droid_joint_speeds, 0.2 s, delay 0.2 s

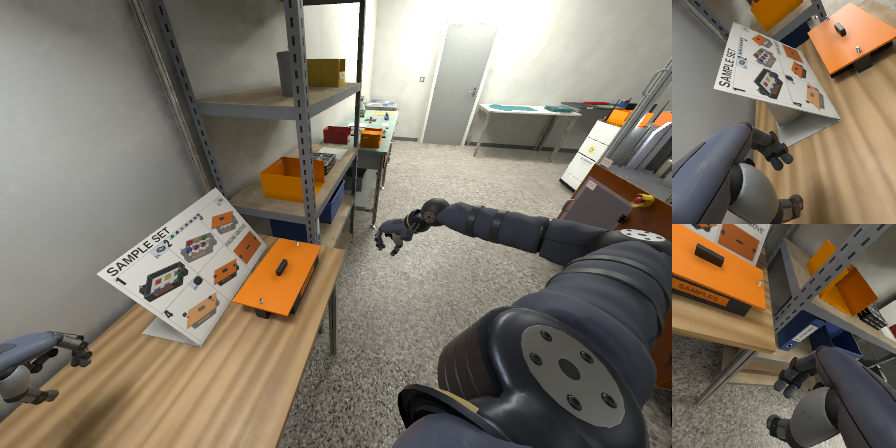R joints 100 104 -113 104 86 -39 -5, 422 -544 133, 4 -3 -100, 100 9 3, 27, tips 14 26 124, 23 68 126, 6 67 125, -10 40 66, -22 39 59. L joints 71 57 -72 104 78 -58 4, 554 206 181, 0 0 -100, -75 67 0, 37, tips 15 -21 124, 24 -72 126, 6 -73 125, -10 -40 66, -21 -39 59. Torso joints 760. Base. Head -41 36. Camera 113 -58 637, 62 -52 -59, -65 -76 0

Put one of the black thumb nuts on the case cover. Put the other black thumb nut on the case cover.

[0.01, 0.19, 0.07, 0.16, -0.04, -0.05, -0.03, 0.73, 0.000, 0.000, 0.000, 0.000, 0.000, 0.000, 0.000, 0.000, 0.000, 0.000, 0.000, 0.000, 0.000, 0.000, 0.000, 0.00, 0.14, 0.02, 0.24, -0.05, 0.00, 0.12, 0.62, 0.000, 0.000, 0.000, 0.000, 0.000, 0.000, 0.000, 0.000, 0.000, 0.000, 0.000, 0.000, 0.000, 0.000, 0.000, 0.000, 0.218, 0.000, 0.00, 0.00, 0.00]
